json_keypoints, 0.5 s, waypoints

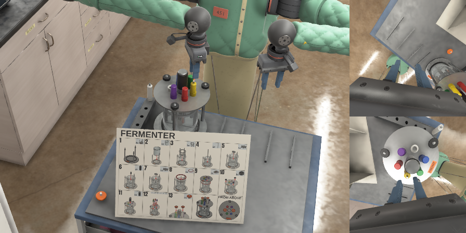R 603 -56 296, 0 0 -100, -88 -47 0, 29. L 588 213 289, 0 0 -100, 46 -89 0, 40. Base. Camera 1897 184 1304, -71 -17 -68, -25 97 2
{"right": {"points": [602.3, -56.6, 416.0, 624.2, -45.0, 296.1, 581.3, -67.7, 295.9]}, "left": {"points": [588.4, 213.3, 409.2, 602.1, 186.5, 289.2, 574.6, 239.6, 289.1]}, "base": [0.0, 0.0, 0.000]}

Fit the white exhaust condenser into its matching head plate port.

{"right": {"points": [571.1, -125.3, 443.9, 595.1, -112.7, 324.0, 548.0, -137.7, 323.8]}, "left": {"points": [588.2, 212.6, 409.4, 601.9, 185.7, 289.4, 574.4, 238.8, 289.3]}}
